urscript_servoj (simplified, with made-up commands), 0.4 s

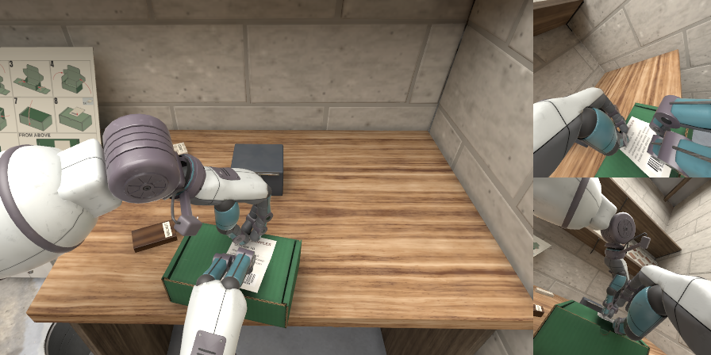R joints -9 16 -32 124 -82 -35 86, 500 -41 933, 85 6 -53, 53 -5 84, 24, tips 21 36 153, 30 80 154, 5 80 154. L joints 45 30 -53 112 31 -69 24, 607 -28 913, 4 -4 -100, -80 60 -6, 0, tips 22 -51 152, 30 -71 154, 5 -70 154. Torso joints 555. Base. Camera 236 -166 1379, 73 20 -65, 25 -97 -1
right: servoj([-0.1561, 0.2816, -0.5569, 2.1577, -1.4396, -0.6044, 1.4944])
right: rq_move(205)
right: set_thumb([0.021, 0.036, 0.153])
right: set_index([0.030, 0.080, 0.154])
right: set_middle([0.005, 0.080, 0.154])
left: servoj([0.7803, 0.5201, -0.9221, 1.9538, 0.5478, -1.2070, 0.4115])
left: rq_move(255)
left: set_thumb([0.022, -0.051, 0.152])
left: set_index([0.030, -0.071, 0.154])
left: set_middle([0.005, -0.070, 0.154])
set_torso([0.555])
set_base([0.000, 0.000, 0.0000])

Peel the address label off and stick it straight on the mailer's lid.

right: servoj([-0.1538, 0.2812, -0.5558, 2.1586, -1.4366, -0.6039, 1.4921])
right: set_middle([0.005, 0.079, 0.155])
left: servoj([0.7768, 0.5193, -0.9259, 1.9459, 0.5418, -1.2018, 0.4095])
left: rq_move(226)
left: set_thumb([0.021, -0.039, 0.155])
left: set_index([0.031, -0.074, 0.155])
left: set_middle([0.005, -0.072, 0.155])
